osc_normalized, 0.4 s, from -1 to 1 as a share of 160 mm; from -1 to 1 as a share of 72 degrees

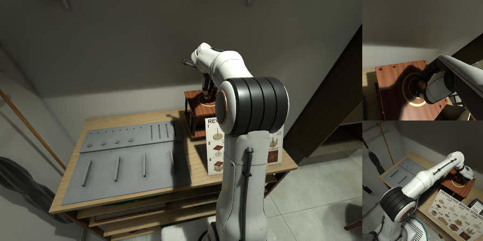R 724 -160 1083, 1 1 -100, 63 -78 0, 21, tips 21 47 176, 34 89 178, 9 89 177, -14 60 80, -31 60 72. Base. Camera 24 140 1568, 72 -14 -67, -19 -98 0

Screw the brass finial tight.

[0.007, 0.003, 0.000, -0.003, -0.001, -0.488, 0.90, 0.000, 0.000, 0.000, 0.000, 0.000, 0.000, 0.000, 0.000, 0.000, 0.000, 0.000, 0.000, 0.000, 0.000, 0.000, 0.000, 0.000, 0.000]
